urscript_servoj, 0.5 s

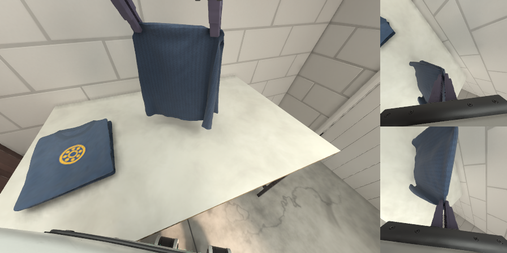R joints 130 1 -92 64 -90 94 -21, 572 4 424, 61 -10 -79, 78 -11 62, 5. L joints 108 37 -60 79 75 -101 -60, 607 236 423, 60 -9 -79, 78 -12 61, 7. Torso joints 312. Base. Head 8 46. Camera 150 11 483, 69 10 -72, 14 -99 0
servoj([2.2649, 0.0192, -1.6066, 1.1099, -1.5672, 1.6437, -0.3685]) # right
rq_move(245) # right
servoj([1.8848, 0.6482, -1.0553, 1.3811, 1.3140, -1.7575, -1.0483]) # left
rq_move(241) # left
set_torso([0.312])
set_base([0.000, 0.000, 0.0000])
set_head([0.1406, 0.7994])

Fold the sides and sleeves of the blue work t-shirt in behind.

servoj([2.2681, 0.0162, -1.6049, 1.1013, -1.5659, 1.6468, -0.3725]) # right
rq_move(247) # right
servoj([1.8903, 0.6442, -1.0546, 1.3738, 1.3140, -1.7608, -1.0524]) # left
rq_move(242) # left
set_base([0.000, 0.000, 0.0004])
set_head([0.1420, 0.7993])
